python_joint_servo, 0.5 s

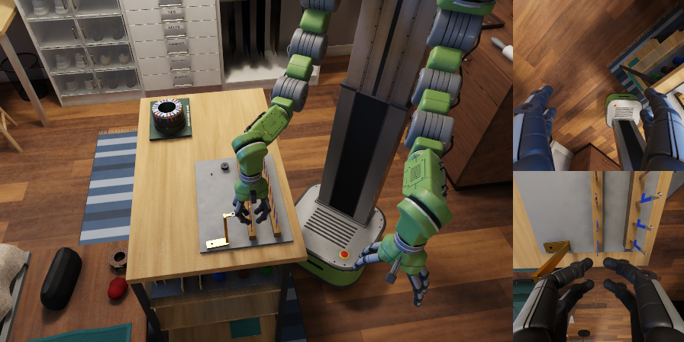R joints -11 30 21 54 143 122 17, 628 -61 962, 8 9 -99, -69 72 1, 14, tips 18 -15 147, 18 15 147, -18 15 147, -18 -15 147. L joints 14 46 28 33 127 137 -156, 655 347 1076, 0 0 -100, 0 -100 0, 126, tips 18 74 147, 18 -74 147, -18 -74 147, -18 74 147. Torso joints 811. Base. Camera 1185 342 1908, -55 -39 -74, -57 82 0
right.servo_j([-0.199, 0.517, 0.358, 0.940, 2.488, 2.124, 0.290])
right.gripper.move(0.014)
right.move_thumb(0.018, -0.015, 0.147)
right.move_index(0.018, 0.015, 0.147)
right.move_middle(-0.018, 0.015, 0.147)
right.move_ring(-0.018, -0.015, 0.147)
left.servo_j([0.238, 0.810, 0.488, 0.579, 2.225, 2.399, -2.720])
left.gripper.move(0.126)
left.move_thumb(0.018, 0.074, 0.147)
left.move_index(0.018, -0.074, 0.147)
left.move_middle(-0.018, -0.074, 0.147)
left.move_ring(-0.018, 0.074, 0.147)
torso.move(0.811)
base.move(0.000, 0.000, 0.000)

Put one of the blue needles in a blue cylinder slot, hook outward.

right.servo_j([-0.199, 0.521, 0.307, 0.929, 2.540, 2.033, 0.336])
right.move_index(0.018, 0.016, 0.147)
right.move_middle(-0.018, 0.016, 0.147)
left.servo_j([0.238, 0.811, 0.487, 0.579, 2.226, 2.398, -2.720])
